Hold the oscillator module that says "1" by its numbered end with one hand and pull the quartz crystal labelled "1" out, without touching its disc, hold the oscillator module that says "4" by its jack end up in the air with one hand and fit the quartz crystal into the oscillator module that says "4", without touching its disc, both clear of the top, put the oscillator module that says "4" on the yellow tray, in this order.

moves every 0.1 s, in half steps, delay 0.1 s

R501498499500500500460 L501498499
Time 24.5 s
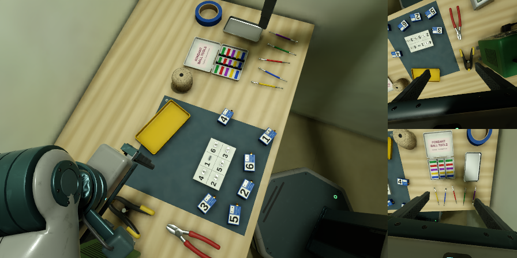C574 R549626375500600500554500584128e634571377 L459614247500600500446500416128e482560166

R502506483501494499460
R501516460500482497460
R501534428501468493462
R501546401501454490500
R500558381502444489500
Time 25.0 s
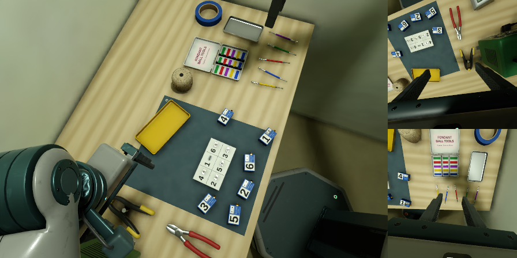C574 R549629368502600501545499589050e633571377 L459614247500600500446500416128e482560166

R502562372501440487500
R502562370501440487500e433516488
R502562370501440487500e426514484
R502562370499440489500e415516477
R501564371499438489500e407522472
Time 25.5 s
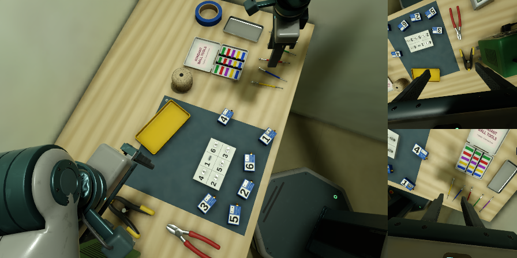C574 R549642343510599505505495600050e621574376 L459614247500600500446500416128e482560166

R501564371499440489500e401526467
R501564371501440487500e393528460
R501564371501440487500e389532453
R501564371501438487500e385534445
R501562371499438489500e387538438
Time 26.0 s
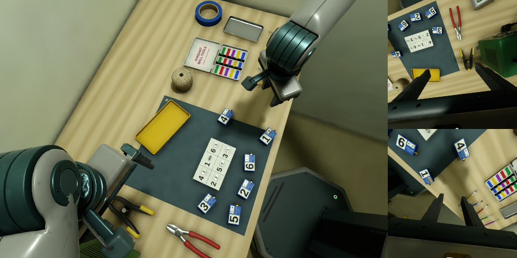C574 R549655317515598511463495593050e602579369 L459614247500600500446500416128e482560166

R500562373499440489500e386540429
R500558384499444489500e394538426
R499550400501452490500
R501536428500466494500
R502518459
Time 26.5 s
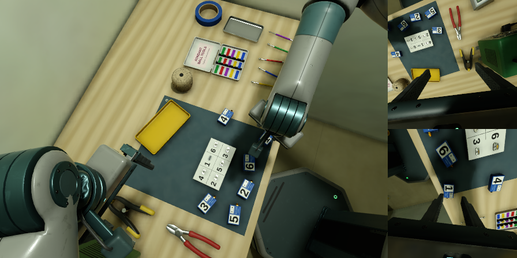C574 R548666296517597518432499573050e579586355 L459614247500600500446500416128e482560166

R503506484499492499500
hold
hold
hold
hold
hold
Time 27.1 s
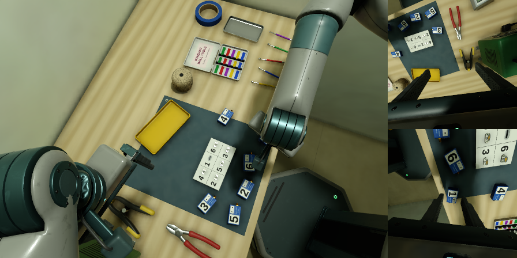C574 R548668290518597519426500567050e575588351 L459614247500600500446500416128e482560166

R503498500
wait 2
R504514501
R504532501
R504554501
R501562501
R501556501
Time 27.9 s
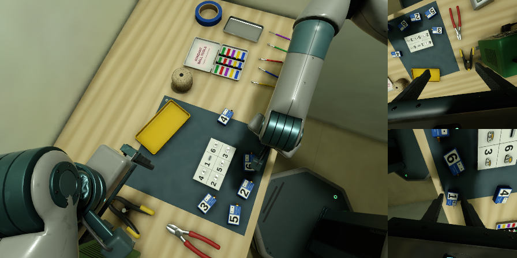C574 R548674291518597519426500567050e575590351 L459614247500600500446500416128e482560166

R503542500
R503526500
hold
hold
hold
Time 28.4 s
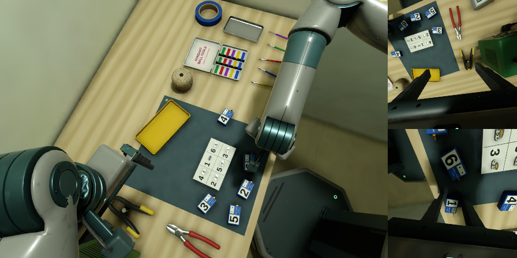C574 R548681291518597519426500567050e575596351 L459614247500600500446500416128e482560166

R503500500500502500460
R503498500500502500460
R503498500500500500460
R503498500500500500490
R503498500499500501490
R503498500500500500490
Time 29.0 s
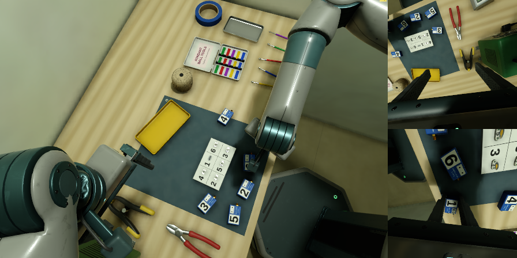C574 R548681291518597519426500567034e575596351 L459614247500600500446500416128e482560166

hold
R503498500500500500500
hold
hold
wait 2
R501478501 L513502515504490493460
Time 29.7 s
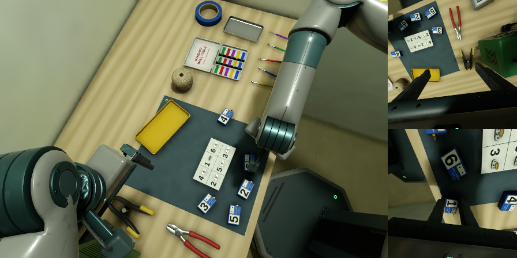C574 R548681291518597519426500568034e575597351 L459614247500600500446500416128e482560166

R500458503501504501500 L524506533509480484460
R491434513501514501500 L539510555514468472460
R484422526500530500500 L547512570518460465460
R471424547500550500500e528450523 L553514581519454461460
R458430564500570500500e537458531 L554514587521450459478e491538524
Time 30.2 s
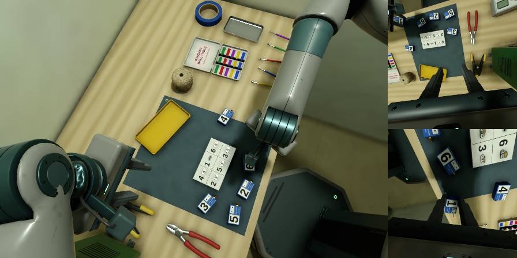C574 R547671293519597517433500574034e576591352 L464616255514599509463514408043e481563169

R450440576500584500500e540466531 L555514588522450458500e491538516
R443442583500592500500 L552510588524450459500
R442448585500596500500 L554512587525450458500
R438448587501598501500 L551510587525450458500
R438448587501598501500 L551510587523450456500
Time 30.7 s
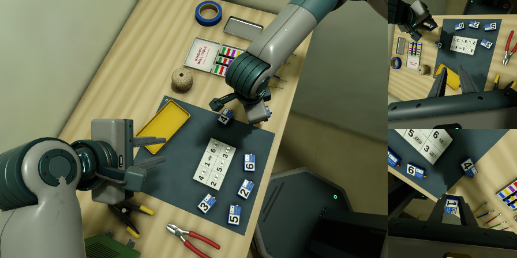C574 R536660308526597503486500599034e584584358 L475619273534588532503533406030e479570172

R435448587501598501500 L548510587522450458500
R436448588500596500500e515480508 L548510587522450458500e493554496
R435448590501596501500e509478502 L547508588525450458500e492552490
R433448588501596501500e501476499 L545506587525450458500
R432448587501598501500 L544508586525450458500
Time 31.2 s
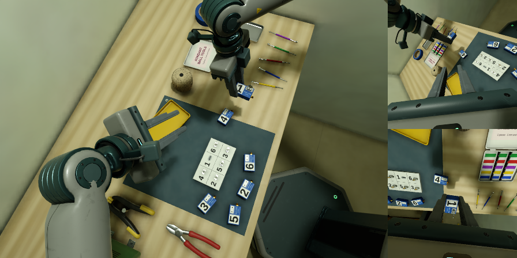C574 R522650326522596486552500585034e588580361 L484622291542570557545539419030e477581170

R432448587501598501500 L542508584525450458500
R432448590501598501500 L542508584524450459500
R432448590501596501500 L539508584522450458500
R433450588501594501500 L539506584524450459500
R440456578501584501500 L538508583525448458500
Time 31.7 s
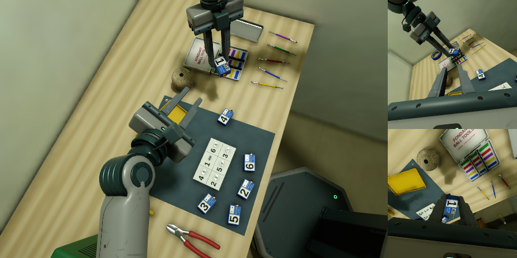C574 R508639344509596475594500533034e588576361 L491624309535548580579531447030e477589169

R449464565501570501500 L539506582525450458500
R468476541501544501500 L541506580525452458500
L539504576524454459500e515394600
R497494506501508501500 L533504565521458465500e521406611
L521506551516462471500e520444597
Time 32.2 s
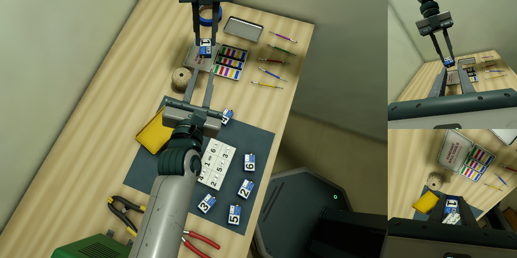C574 R500634355499597474600500496034e585574358 L499625326517526595597510480030e478580180

L510506533509472481500e515476570
hold
hold
hold
hold
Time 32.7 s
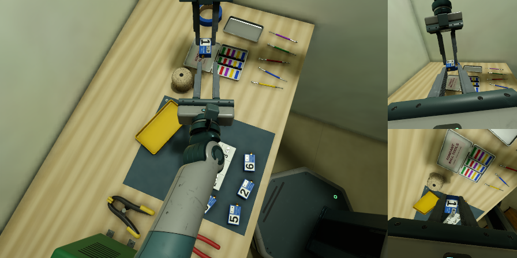C574 R500634355499597474600500495034e585574358 L501627331505519598600500495030e480572192

hold
hold
hold
L504496498
L506496497
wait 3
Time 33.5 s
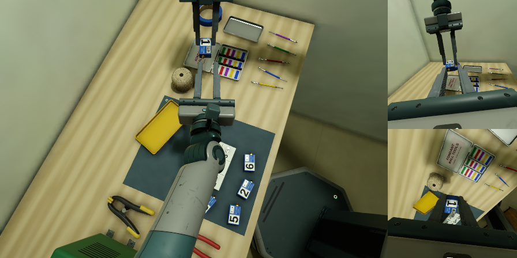C574 R500634355499597474600500495034e585574358 L501626331505519598600500495030e481572192

L502498510500500500488
L502498521
L503498538
L504500549501500501500
L506500556
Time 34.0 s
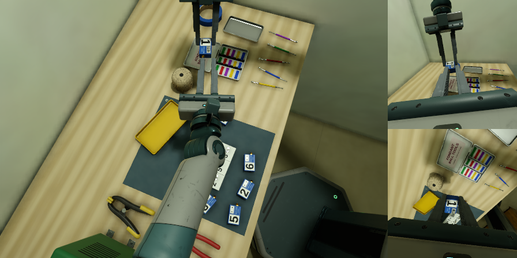C574 R500634355499597474600500495034e585574358 L501626335505519598600500495018e481572195

L504500555
L504498549
L503498541
L504498531
L502498521
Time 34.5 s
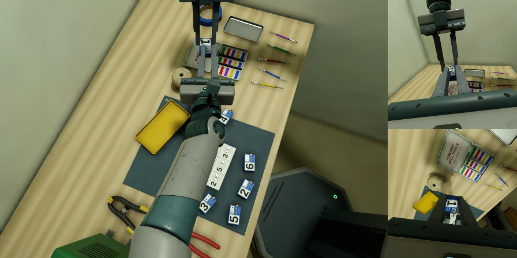C574 R500634355499597474600500495034e585574358 L502627346505519598600500495018e483575204

hold
hold
L501498499
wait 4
L501498496
hold
hold
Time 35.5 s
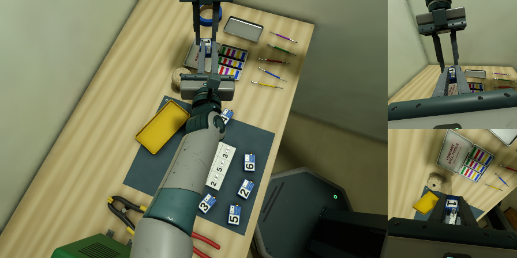C574 R500634355499597474600500495034e585574358 L502627348505519598600500495018e484575207

L500498497500498500482
L501498499
hold
hold
hold
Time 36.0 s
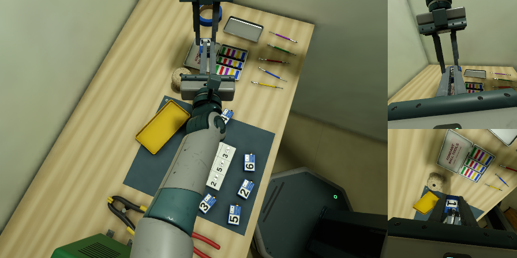C574 R500634355499597474600500495034e585574358 L502627348504519598600500496008e484575207

hold
L501494499
L501492499
L501488499
L501486499
L501482499e501496501
L501478499e500496497
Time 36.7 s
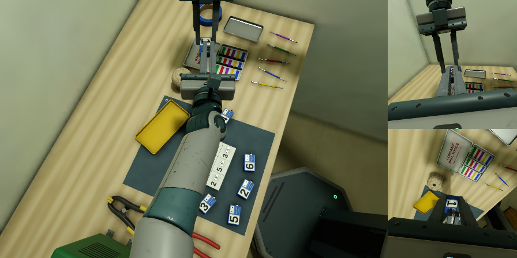C574 R500633355499596474600500495034e585574358 L502626348504520598600500496008e484574207

R503502497 L501474499503500500500e500496497
L501476496e501492499
hold
L503490497
hold
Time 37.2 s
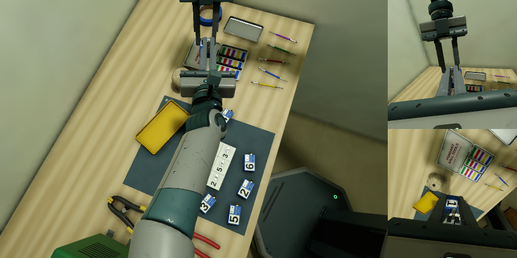C574 R500634355499597474600500495034e585574358 L502622348504519598600500496008e485571207

hold
hold
R509508487500490500500 L500496479
R520522475500478500500 L499496456
R536536454500456500500 L495502425
R549544437500436500500e508520510 L495510401
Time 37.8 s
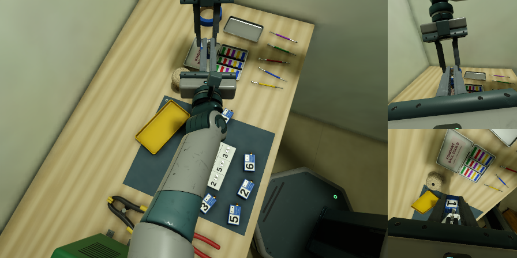C574 R501635354500597474600500500034e586575359 L502622346504519598600500496008e484570205

R561544421500420500500e508518510 L493524386
R568546410499408499500e506516505 L493534377
R572544406499404499500 L491542376
R573546407499400499500 L493544374500502500500e480548379
R573544407499400499500 L491546376e486552379
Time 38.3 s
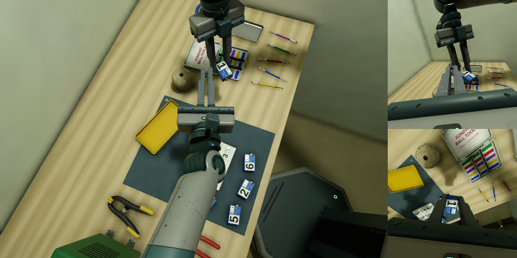C574 R512645339513597478586500550034e589578361 L500627324504519598600500496008e479573185

R575544409499400499500 L493546374e493554374
R574542410499402499500 L493548374e500564373
R572544409500402497500 L493546377e507564371
R571544410500402500500 L493540394
R568544410500400500500 L494532414
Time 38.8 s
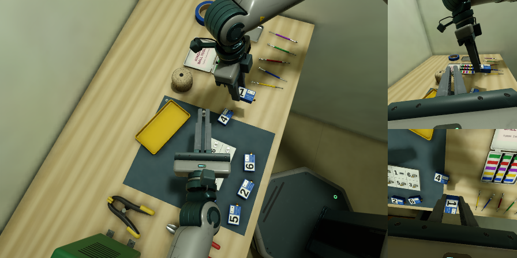C574 R525653323523597490540500592034e588581361 L498636301504519598600500496008e478583160

R569544412499400499500 L497520446
R568544413499400499500
R567546412499402499500e457522467
R564548415499406499500e456518465
R556552424499416499500e456526462
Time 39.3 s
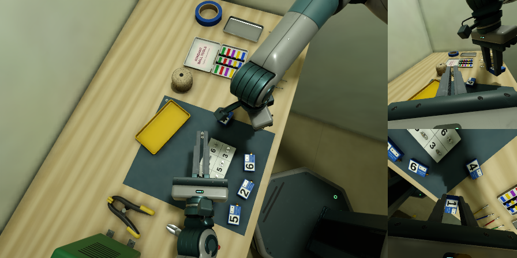C574 R540664303524597510465499594034e582586357 L496641288504519598600500495008e480589147

R547558437499432499500
R533566457500454500500
R519566476500474500500 L504496501
R509554490499488501500
R506540497
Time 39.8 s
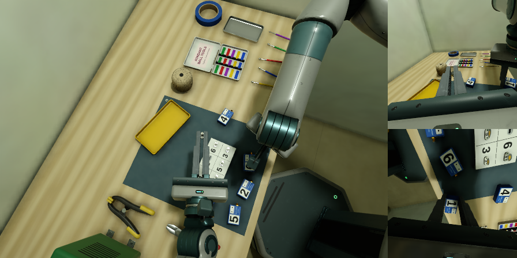C574 R548676291518597519428500569034e575592351 L496641287504519598600500496008e480589147

R503522500
R503510500500500500500
hold
hold
hold
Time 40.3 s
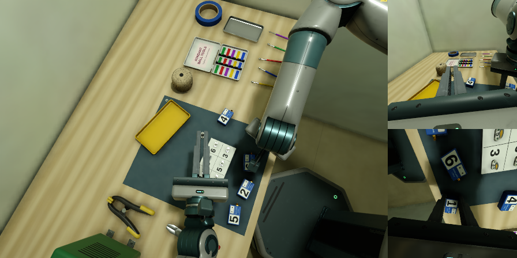C574 R548681290517597519426500568034e574596351 L497641288504519598600500495008e480589147

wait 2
L503498503
R501498501
L504498504
hold
L504498501
hold
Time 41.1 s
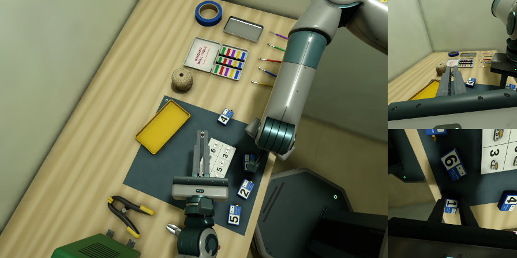C574 R548681290517597519426500568034e574596351 L497641288504519598600500495008e480589148

hold
R501500501500500500516
R501498501
hold
R503498500
R503488500
R503468500
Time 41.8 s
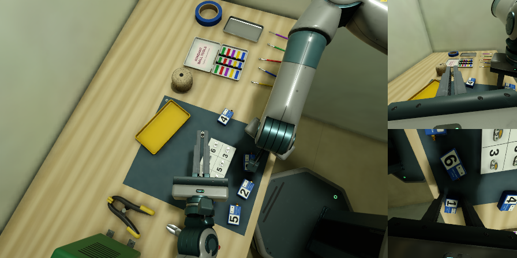C574 R548681291518597519426500568050e574596351 L497641288504519598600500495008e480589148

R500448503500508500500
R497434506500520500500
R494438513500540500500
R488452519500560500500
R483466525500578500500
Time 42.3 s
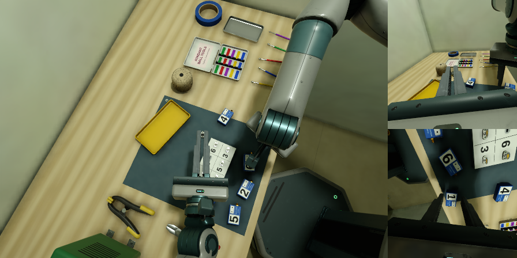C574 R548673291518597518431500572050e576590352 L497641288504519598600500495008e480589148

R480478528500590500500
R477482528500596500500e531492525
R477484528500598500500
R474484528500598500500
R474484528500598500500
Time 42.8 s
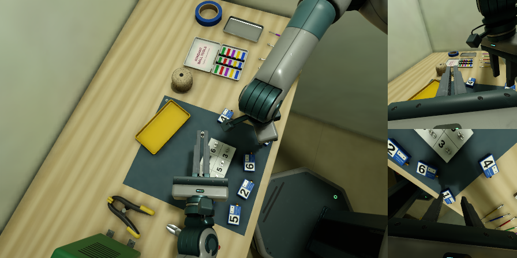C574 R543667296526597503487500599050e581588357 L497641288504519598600500495008e480589148

R472488528500596500500
R472490528500596500500
R470492530500598500500e537500525
R470496530501598501500e541496526
R469502531501598501500
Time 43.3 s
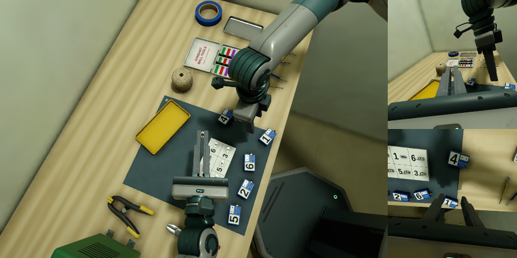C574 R537665302523596487552500585050e589589362 L497641288504519598600500495008e480589147

R469508531500598500500
R468510533500598500500
R468512533499598501500
R468512533500598503500
R468512533500598500500e531502517
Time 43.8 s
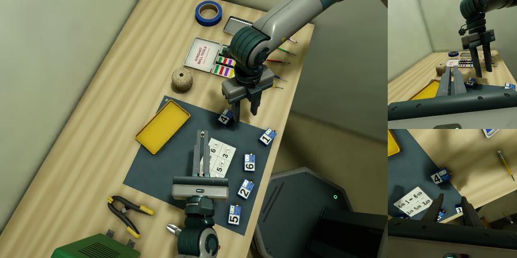C574 R530666309509597476594499533050e597589367 L497641288504519598600500495008e480589147

R466512534500596500500e528496514
R466512534500596500500
R469512534501590501500
R473508530500578503500
R481504521500558503500
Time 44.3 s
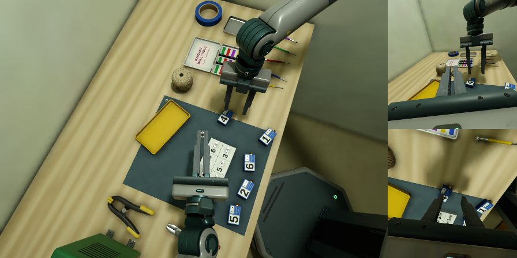C574 R523669316492597476594499467050e603589370 L497641288504519598600500495008e480589148

R491502513499534501500
hold
hold
hold
R501498499
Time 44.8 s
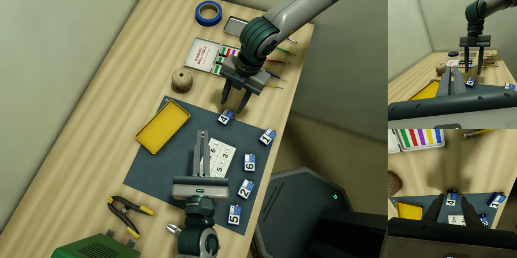C574 R521670318486597478583499444050e605589371 L497641288504519598600500495008e480589148

hold
hold
hold
R500498497
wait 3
R503498500
hold
R503500500
R503512500
R503528500
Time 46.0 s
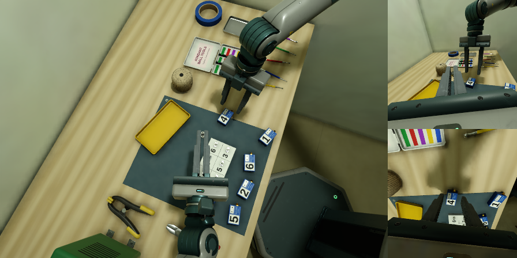C574 R521670318486597478583500444050e605589371 L497641288504519598600500495008e480589148

R504546501503502500500
R503554503
R503550503
R501538501
R503520500
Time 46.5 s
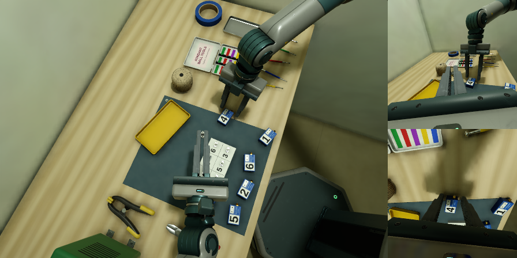C574 R521679319486597479582500443050e604593371 L497641288504519598600500496008e480589148

hold
R503502500
hold
R501500499500500500460
R501498499500500500460e494498497
